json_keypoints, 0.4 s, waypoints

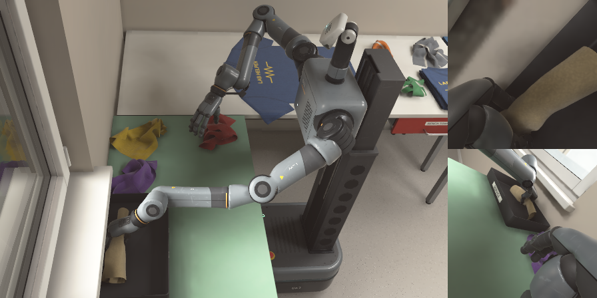R 474 -79 924, 9 11 -99, 66 74 14, 96, tips 17 -13 122, 29 106 123, 6 107 124, -18 107 121. L 799 375 809, 13 20 -97, -99 -5 -14, 0, tips 17 -39 121, 24 -54 123, 6 -54 124, -14 -60 120. Base. Camera 612 1204 2133, -11 -69 -72, -99 8 8
{"right": {"points": [463.8, -92.2, 1042.8, 435.9, -122.0, 915.9, 512.4, -36.3, 932.0], "thumb": [17.1, -12.8, 121.9], "index": [29.1, 106.1, 123.3], "middle": [5.6, 107.1, 124.5], "ring": [-18.0, 107.3, 121.0]}, "left": {"points": [783.6, 351.2, 925.2, 789.5, 374.4, 807.2, 809.3, 375.4, 810.1], "thumb": [17.3, -39.3, 121.4], "index": [24.2, -54.5, 123.2], "middle": [5.6, -54.0, 123.8], "ring": [-13.7, -59.9, 120.2]}, "base": [0.0, 0.0, 0.000]}

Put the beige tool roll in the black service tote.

{"right": {"points": [463.8, -92.3, 1042.8, 435.9, -122.1, 915.9, 512.4, -36.4, 932.0], "thumb": [16.8, -12.7, 122.4], "index": [29.0, 106.0, 123.3], "middle": [5.6, 106.7, 124.5], "ring": [-17.9, 107.6, 120.7]}, "left": {"points": [790.0, 352.2, 921.0, 794.3, 374.4, 802.7, 814.1, 375.5, 805.3], "thumb": [18.4, -48.2, 118.4], "index": [24.2, -48.5, 121.2], "middle": [5.6, -51.9, 122.7], "ring": [-13.8, -59.2, 120.0]}, "base": [0.0, 0.0, -0.001]}
